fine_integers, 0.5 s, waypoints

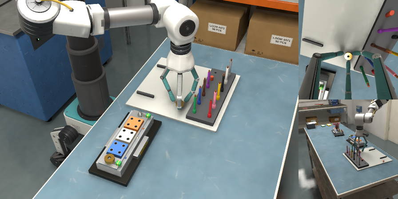R 562 -207 28, 0 0 -100, 99 -15 0, 35, tips 0 -24 199, 20 12 200, -21 12 199. Base. Camera 868 -935 754, -37 64 -67, 89 46 -5
56216,-20712,2850,23781,20502,-10,3473,0,-2412,19914,2008,1157,19960,-2067,1220,19937,0,0,0

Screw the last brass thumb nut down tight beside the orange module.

56230,-20785,2667,23668,20652,57,944,0,-1574,19918,1562,956,19973,-1351,790,19936,-1,9,2
